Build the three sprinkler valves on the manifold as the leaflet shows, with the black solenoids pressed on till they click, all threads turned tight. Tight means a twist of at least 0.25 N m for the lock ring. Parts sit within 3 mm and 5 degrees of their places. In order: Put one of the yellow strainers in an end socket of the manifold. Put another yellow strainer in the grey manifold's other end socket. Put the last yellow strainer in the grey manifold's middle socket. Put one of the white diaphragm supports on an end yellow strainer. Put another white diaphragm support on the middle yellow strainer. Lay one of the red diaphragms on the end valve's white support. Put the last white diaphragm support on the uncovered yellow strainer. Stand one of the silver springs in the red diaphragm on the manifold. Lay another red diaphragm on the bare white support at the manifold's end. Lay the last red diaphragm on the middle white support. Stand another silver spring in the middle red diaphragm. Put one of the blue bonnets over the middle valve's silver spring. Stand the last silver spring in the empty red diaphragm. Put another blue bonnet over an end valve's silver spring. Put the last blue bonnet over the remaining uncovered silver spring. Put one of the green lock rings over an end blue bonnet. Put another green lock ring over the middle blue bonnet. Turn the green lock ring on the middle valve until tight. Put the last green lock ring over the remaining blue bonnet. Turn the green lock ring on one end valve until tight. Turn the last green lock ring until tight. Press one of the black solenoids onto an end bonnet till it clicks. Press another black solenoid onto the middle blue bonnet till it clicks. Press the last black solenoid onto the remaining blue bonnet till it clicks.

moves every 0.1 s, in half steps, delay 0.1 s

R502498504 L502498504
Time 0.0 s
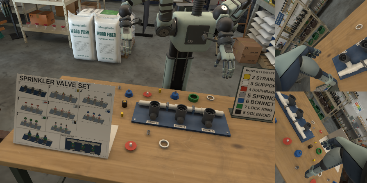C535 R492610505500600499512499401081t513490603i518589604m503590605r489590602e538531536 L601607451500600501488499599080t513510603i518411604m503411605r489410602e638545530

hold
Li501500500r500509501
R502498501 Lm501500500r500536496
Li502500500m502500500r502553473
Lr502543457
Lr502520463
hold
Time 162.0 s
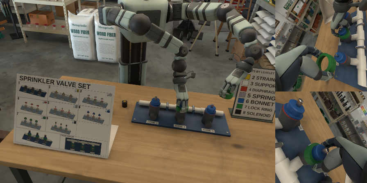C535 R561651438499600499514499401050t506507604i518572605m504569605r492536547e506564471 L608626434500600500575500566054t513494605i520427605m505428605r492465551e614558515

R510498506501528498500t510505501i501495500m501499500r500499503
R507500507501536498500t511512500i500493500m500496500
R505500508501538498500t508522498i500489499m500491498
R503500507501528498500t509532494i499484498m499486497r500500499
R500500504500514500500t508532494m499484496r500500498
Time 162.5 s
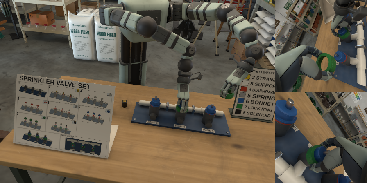C535 R563651438500600499486499401051t509507604i520571605m505571605r492535550e514569477 L609626434500600500575500566054t513494605i520427605m505428605r492465551e614558515

Rt510529495m500485497
Rt511527496i498486499m500486497r500501498
Rt510522497i498489499m500488498
R500498504500500500500t504510500i499495500m499495500
R500498504500498500500t499500500i499500500m499500500r500499501
R498500503i500501500
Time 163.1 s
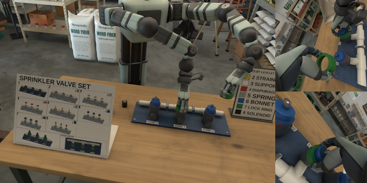C535 R563651438499600499486499401052t509507604i521571605m505572606r492536547e514569477 L608626434500600500575500566054t513494605i520427605m505428605r492465551e614558515

Rt500499500m500500499
Ri500501500m501500500
R496498502500498500500t501498500i500501500m500501500
R497500501502470501500t502495500i500505500m500505500r500500501e469494474
R497500501503432499500t503494500i499507500m500507500r500499504
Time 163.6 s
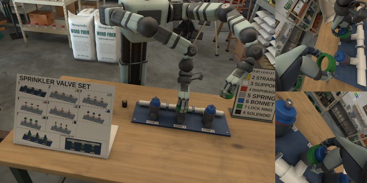C535 R563652439499600500495500400059t509503604i521575605m504575605r492535549e512568475 L609626434500600500575500566054t513494605i520427605m505428605r492465551e614558515

R494498501501410498500t503496500i499505500m501506500r500499505
R493498500501404498500m501502500r500499505
R496498502501404498500m501499500
R498498503501404498500t501501500m500499500r500500502
R499498502501402498500t501504500i500496500m500496500
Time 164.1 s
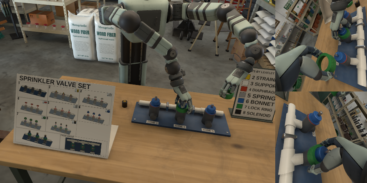C535 R563652439499600500573500432067t512500604i520580605m506580605r492534555e491559463 L608626434500600500575500566054t513494605i520427605m505428605r492465551e614558515

R497498501501404498500t501505500m500495500
R496498500501432498500t500505500i500496500m500495500
R496496500501470498500t500505500i500495500m500495500
R499498502t500504500m500495500
R499498502t500501500i500499500m500499500
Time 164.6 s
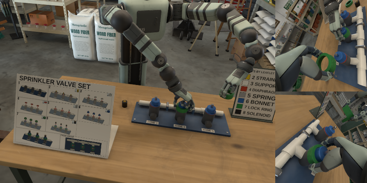C535 R563652438500600500597500475055t513505604i520573605m505573605r492534555e486559461 L608626434500600500575500566054t513494605i520427605m505428605r492465551e614558515

Rt501516499i500494500m500494499r500500499
R497498501500506500500t502529495i499488499m500487497r500500497
R499498502500514500500t503537491i499483498m500483496
R499498502500536500500t503534493i498484499
R499498502500562500500t505532493m499483497r500500498e516504505
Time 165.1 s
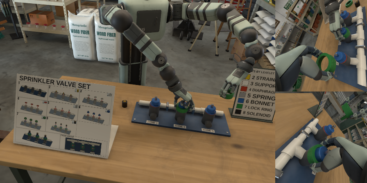C535 R563652439500600500593500462051t508508604i521571605m507572605r492534553e486558461 L608626434500600500575500566054t513494605i520427605m505428605r492465551e614558515

R498498499497576501500t508528495i498487499m498485498r500500498
R496498495497580501500t514522497i497492499m498488498r500500498
R493498493497562501500t518516499i497496499m497491498r500500498
Rt517511501i496499500m496492499r500500498
Rt514508501m497494500r500500498
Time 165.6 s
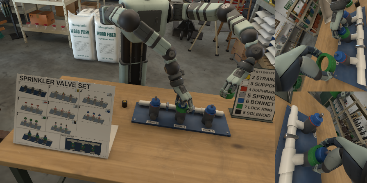C535 R563652438500600500561499421051t505508604i521571605m506572605r492534549e493559464 L609626434500600500575500566054t513494605i520427605m505428605r492465551e613558515

Rt511507501i497497500m499496500r500501499
R501498506500504500500t511510500i498494500m500496500
R503498507500522500500t512517499i498490500m500493499
R505498508500548500500t512525496i498486499m500489498
R505498508500564500500t513526496r499501499
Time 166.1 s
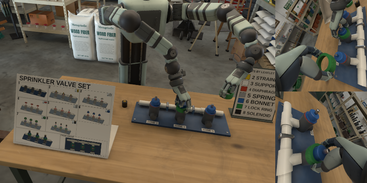C535 R562651438500600499546499411049t506509604i520571606m505569605r492535548e497560466 L608626434500600500575500566054t513494605i520427605m505428605r492465551e614558515

R506498509500568500500t516524496i498488499m499491498e565540533
R508498510500548500500t519521497i498490499m499494499
R513498510501522498500t518514499i498494499m499498499
Rt517508500i498496499m500501500r500500499
Rt515504501i499497500m501502500
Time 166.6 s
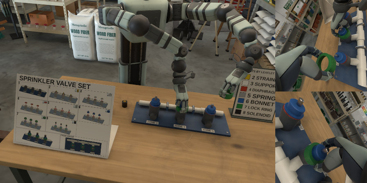C535 R561652438499600500515500401046t503511603i519572605m504568605r491536547e505565470 L608626434500600500575500566054t513494605i520427605m505428605r492465551e613558515

Rt513502501i500498500m501502500r501500500
R512496507501514498500t511502501m501502500r500499502
R510496506501530498500r500499503
R509498505498538499500t511508500i500495500m501498500
R506498506498538499500t510515499i500493500m500494500
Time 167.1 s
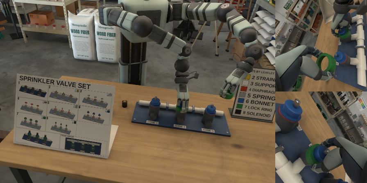C535 R562652438500600500497500400053t509506604i519572605m505572605r491535549e510568474 L608626434500600500575500566054t513494605i520427605m505428605r492465551e614558515

R504498505500528500500t510524497i499489499m500490498
R502498504t511527496i498487499m500487498r500501499
Rt513525496m500488498r500501498
Rt515523497i498488499
Rt512520498i498490500m499490499
Rt506509500i499495500m500496500
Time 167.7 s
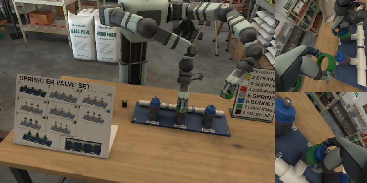C535 R563652438499600500485500401051t506508604i521572605m505572605r491536548e514570477 L608626434500600500575500566054t513494605i520427605m505428605r492465551e614558515

R501498503501500498500t499500500i499500500m501500500r500500501
R501498503501498498500t500499500i500501500m500501500
hold
R499498502500500500500t502499500i500501500
Rt502498500i500502500m500501500
R497500501500472500500t503494500i500505500m501506500r500499501
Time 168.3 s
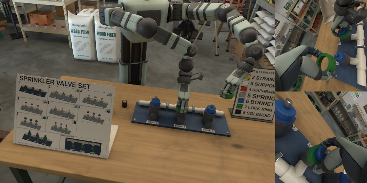C535 R563651438500600500486500401056t505505604i521574605m505574605r491536549e514570477 L608626434500600500575500566054t513494605i520427605m505428605r492465551e614558515

R497500501500432500500t505492501i500506500m501508500r500499503
R493500500501410498500t505495501i499503500r500498505
R492498502503404499500m500501500r500499504
R493498503503402499500t502501500m500498500r500499503
R498498503501404498500t502499500m499500500r500500502e428488468
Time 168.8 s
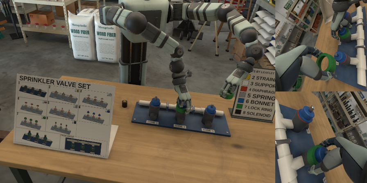C535 R563652438499600500553500415069t511498605i520579605m505581605r491534554e494559464 L608626434500600500575500566054t513494605i520427605m505428605r492465551e614558515

R500500504501404498500t501503500i500496500m500497500
R499500502501404498500t501506500i500495500m500494500
R498496499501430498500t500510500i500495500m500491500
R496498500501470498500t500504500i500495500m500495500
Rt500501500i500496500m500496500
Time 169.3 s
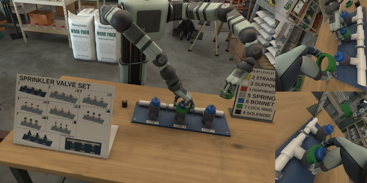C535 R563651438500600499597500474056t513505605i520574605m505573605r491534555e486559461 L608626434500600500575500566054t513494605i520427605m505428605r492465551e614558515

R498498503t500509500i500496500m500496499
Rt501523498i499490500m500489498r500500498
Rt502536492i499483498m500484496
R499498502500502500500m500484496r500500498
R499498502500508500500t503535492i499481498m500482496r500500498
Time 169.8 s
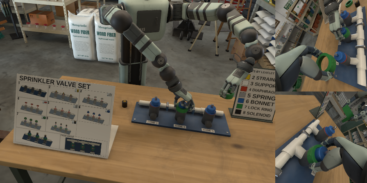C535 R563652438500600500597500474051t513508605i520572605m505572605r491534553e485559461 L608626434500600500575500566054t513494605i520427605m505428605r492465551e614558515

R499498502500524500500t503532493i499483498m500483497r500500498
R499498502500550500500t503529494i498485498m500485497r500500498
R497498501498570499500t505523496i498488499m499488498r500500498e522506506
R497498498497580501500t511518498i497492499m498490498r500500498
R494498494499572502500t516513500i497496500m497492499r500501498
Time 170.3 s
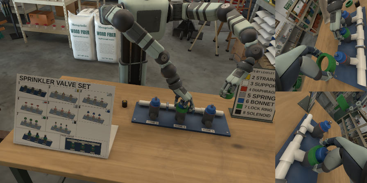C535 R564652439501600500579500439050t503508604i522569605m508573605r491534551e490559463 L608626434500600500575500566054t513494605i520427605m505428605r492465551e614558515

R493498493497544501500t515509501i497498500m497493500r500501498
Rt513507501i497498500m497495500r500501498
R498498503500506500500t512509501i497496500m498495500
Rt514517499i497492500m499492499
Rt514525496i497487499m500488498
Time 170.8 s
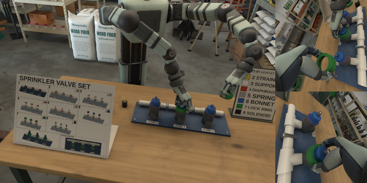C535 R563651438500600499560499420052t508507604i521572605m504571605r491535548e493559464 L608626434500600500575500566054t513494605i520427605m505428605r492465551e614558515

R500498504500510500500t514532494i497483498m500486497r500501500
R501498506500534500500t514531494
R501498506500558500500t515528495i497484498m500487497r500501499
R503498507500568500500t517525496i497487499m500489498
R505498508500562500500t518519498i497490499m499492498
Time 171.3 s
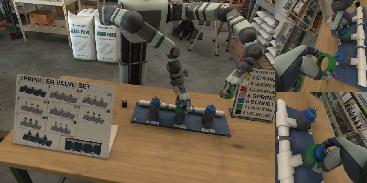C535 R562651438500600500536500407050t505508604i520571605m505570605r491536547e502562468 L608626434500600500575500566054t513494605i520427605m505428605r492465551e614558515

R500498504500538500500t515514500i497492500m498493499
Rt515511500i497494500m498493499
R498498503t515510500
Rt516514499i498492499m500494499
R504498505500508500500t517521497i498488499m500491498
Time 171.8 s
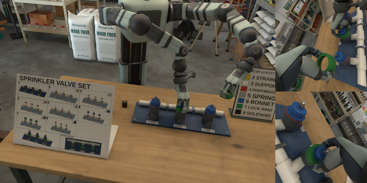C535 R562651438500600500516500401051t506508604i519572605m504570605r491537547e505564470 L608626434500600500575500566054t513494605i520427605m505428605r492465551e614558515

R504498505500524500500t518522497
R506498506500536500500t517520498i498489499m499492499
R507498504501542498500t516518498i498490499m499493499
R509498505501538498500t516515499i498491499m499495499
R506498506500524500500t514512500i498493500m500497500
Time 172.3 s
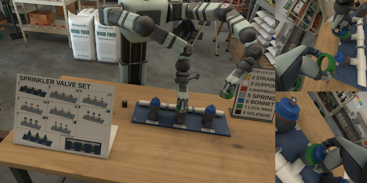C535 R562652438500600500491500400050t505508604i520571605m503570605r491537547e513569476 L608626434500600500575500566054t513494605i520427605m505428605r492465551e613558515

R502498504t514511500
Rt515514499i498491499m501494499
Rt517518498i497489499m501491498
Rt511512500i498493500m500494499
R501498503501500498500t502503500i499498500m499499500
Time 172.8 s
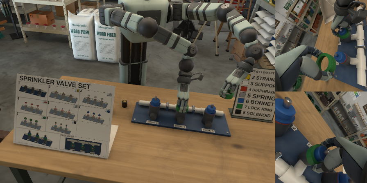C535 R563652438499600500486500401051t506508604i520572605m504571605r491537547e514569477 L608626434500600500575500566054t513494605i520427605m505428605r492465551e614558515

Rt499499500i500501500m499501500
R501498503500500500500t500499500m500501500
Rt501499500i500501500m500501500
Rt501499500i500501500m500501500
R497498501501488498500t501496500i500504500m500504500
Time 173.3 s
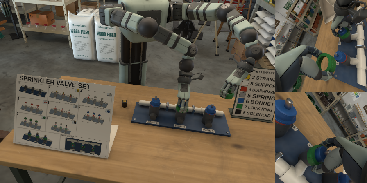C535 R563652438499600500487500401055t504506604i520574605m503573605r491537547e514569477 L608626434500600500575500566054t513494605i520427605m505428605r492465551e614558515

R497500501501452498500t504493500i500506500m501507500r500499503e452480459
R496500500500420500500t505494501m502506500r500498505
R493498500501406498500t506497501i500502500m502502500r500498505
R493498503501404498500r500499505
R496498502501404498500t503500500m501499500r500499504
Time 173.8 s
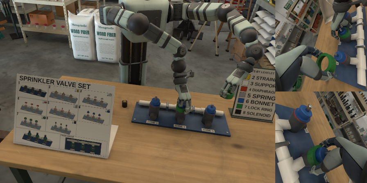C535 R563652438500600500544500410068t510499604i520580605m504580605r491534552e496560465 L608626434500600500575500566054t513494605i520427605m505428605r492465551e614558515

R498498503503402499500t502501500i500497500m501498500e435494472
R499498502503402499500t501504500i500495500m501495500
R498498499501414498500t501505500i500495500m500495500
R496498500499450497500i500495500m500495500
Rt500504500i500495500m500495500
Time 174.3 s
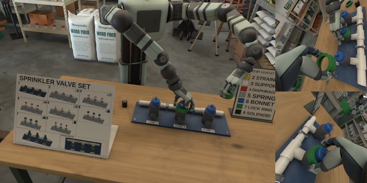C535 R563652438499600500596500472059t513503605i520574605m505575605r491534555e485559461 L608626434500600500575500566054t513494605i520427605m505428605r492465551e614558515

Rt500505500
Rt500509500i499496500m500496499
Rt501523497i499489499m500490498r500500498
Rt503534493i498483498m499484496
R497498501500504500500r500500497
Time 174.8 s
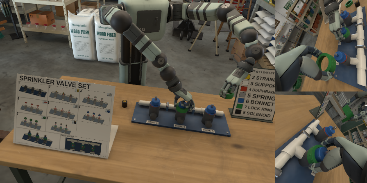C535 R563652438500600500597500474052t513507604i520571605m505572605r491534554e485559461 L608626434500600500575500566054t513494605i520427605m505428605r492465551e614558515

R499498502500512500500i499482498m500483497
R499498502500536500500t502528495i499484499m500485498r500500498
R497498501500564500500t503523497i499487499m500488498r500500498
R498498499497578501500t508518498i498490499m499490498r500500498
R497498498497580501500t515513500i497494500m498492499r500501498e543512514
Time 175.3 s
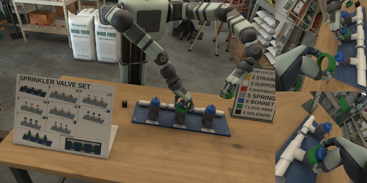C535 R563652439500600500583500444050t503508604i523570605m507573605r491534551e489559462 L608626434500600500575500566054t513494605i520427605m505428605r492465551e614558515

R495496497497558501500t515509501i496496500m498493500r500501498
R493498496499528502500t513507501i496498500m497494500
Rt512511500i497494499m499493499r500501499
Rt514519498i498490499m499491498
R499498506500502500500t514528495i497485498m499487497
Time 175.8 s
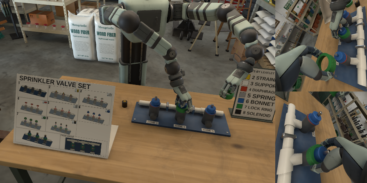C535 R563652438500600499561500420052t508506604i521571605m505571605r491535548e493560464 L608626434500600500575500566054t513494605i520427605m505428605r492465551e614557515

R499498506500522500500r500501499
R501498506500548500500t514525496
R501498506500564500500t516522497i497487499m500489498
R505496508499570497500t516517498i497490499m500493499
R503498507500552500500t514512500i497492500m500495500
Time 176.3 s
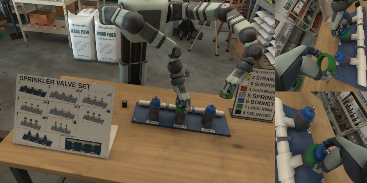C535 R562652438500600500531500405050t505508604i521571605m505570605r491536547e503564468 L608626434500600500575500566054t513494605i520427605m505428605r492465551e614557515

R505498508500524500500t512508501i497494500m500497500
Rt511505501i499496500m500499500
R506498506t510504501r500500501
Rt512508500i499493500m500497499r500499502
R506498506501514498500t514516499i499490500m500493499
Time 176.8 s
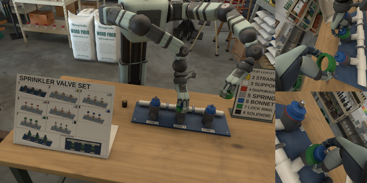C535 R562652438499600499515499401051t506507604i520572605m504570605r491536548e506565470 L608626434500600500575500566054t513494605i520427605m505428605r492465551e614558515

R506498506501528498500t514526496i498485498m500489497
R506498506500538500500t515527496i498485498r500500499
R504498505500542500500t515525496i498486498r500501498
R503498507501530498500t519523497i497488499m499490498
R501498506501514498500t519520498i497489499m498490499
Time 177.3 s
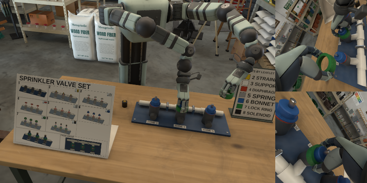C535 R563652438499600500489500401050t503508604i521570605m506571605r491536548e513569476 L608626434500600500575500566054t513494605i520427605m505428605r492465551e614558515

Rt518516499i496491499m498491499
R498498503500506500500t516513500i496492499m498493499
Rt515510500i497493499m499494499
R500498504i497494500m499493499
Rt512511500i498493500
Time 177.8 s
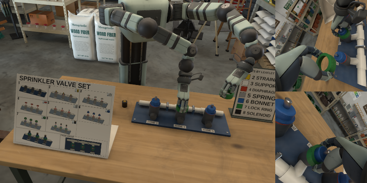C535 R563652438499600500486500401051t504508604i521571605m504572605r491536547e514570477 L608626434500600500575500566054t513494605i520427605m505428605r492465551e614557515

R500498504501502498500t505505501i499497500m500497500
R500498504501498498500t499500500i500499500m501500500
R499498502500498500500t499500500i500501500m500501500
R498498503t499500500
R498498503t500499500i500501500m500501500
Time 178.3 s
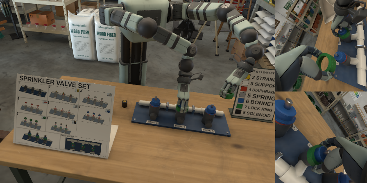C535 R563652438499600500487500401054t503506604i521573605m504573605r491536547e514569477 L608626434500600500575500566054t513494605i520427605m505428605r492465551e614557515

Rt501498500i500502500m500501500
R497500501500472500500t502494500i499506500m500505500r500499501
R496500500500432500500t505494501i499506500m501507500r500499504e434470448
R493498500501410498500t507495501r500499504
R493498503504404498500i500501500m501501500r500499505
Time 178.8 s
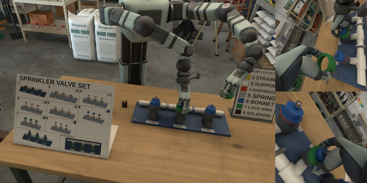C535 R563652438499600499519500402066t506501604i520579605m504580605r491535550e502564468 L609626434500600500575500566054t513494605i520427605m505428605r492465551e614558515

R495498504503404499500t504500500r500499504
R498498503501404498500t503499500m501500500r500499504
R499498502501402498500t502503500i500496500m500497500
R499498502501402498500t501504500i500495500m500493500e461512483
R498496499501432498500i500495500m500495500
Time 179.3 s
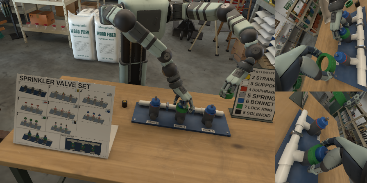C535 R563652439499600499589501454065t512501605i520577605m505579605r491534555e486559461 L608626434500600500575500566054t513494605i520427605m505428605r492465551e614558515

R496498500501470498500t500504500i500495500m500495500
Rt500504500i500495500m500495500
Rt500504500i499500500m500496500
Rt501508500i499496500m500496499
Rt501521498i499489499m500490498r500500498
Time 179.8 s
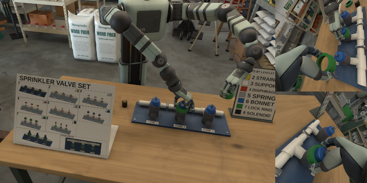C535 R563651438500600500597500475054t512506605i520573605m505572606r491534555e485560461 L608626434500600500575500566054t513494605i520427605m505428605r492465551e614558515

Rt503533493i499482498m500484496
Rt502531495i499484499r500500497
Rt502528495
Rt502523497i499487499m500487498r500500498
Rt501519498i499489499m500490499r500500498
Rt501516498i500490499m500491499r500500498
R496500502500502500500t501519498i499489499m500489498r500500498
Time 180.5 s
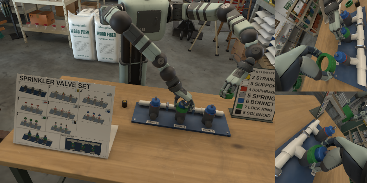C535 R563651438500600500597500474052t512507605i520572605m505572605r491534551e485560461 L608626434500600500575500566054t513494605i520427605m505428605r492465551e614558515

R496500502500510500500t501521497i499487499m500488498r500501498
R495498504500524500500r500501498
R496500502500548500500t503521497i499488499r500501498
R497500501498570499500t506520498
R496498500497580501500t511520498i498490499r500501499
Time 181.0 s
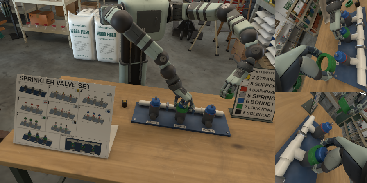C535 R563652439501600500583500444050t503508603i522570605m507572605r491535548e487559462 L608626434500600500575500566054t513494605i520427605m505428605r492465551e614558515

R496498500499572502500t516517499m498489498r500501499
R493498496499544502500t518515500i497493500m497490499
Rt516513500i496495500m496490499
Rt511512499m497489498
Rt507511499
